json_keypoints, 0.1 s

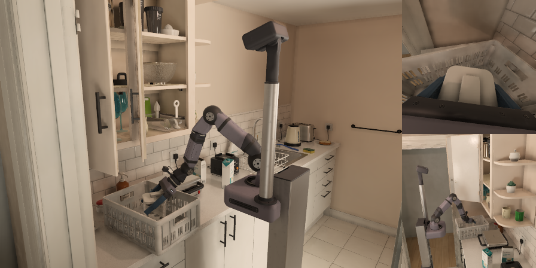R 494 322 138, 40 67 -63, 87 -50 2, 108. Camera -568 1097 782, 65 -73 -21, -74 -67 0
{"arm": {"points": [446.2, 242.1, 213.1, 438.4, 354.1, 136.4, 549.2, 290.5, 138.7]}}

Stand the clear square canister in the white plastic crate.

{"arm": {"points": [446.4, 242.1, 213.0, 429.8, 359.1, 136.2, 558.0, 285.5, 138.8]}}
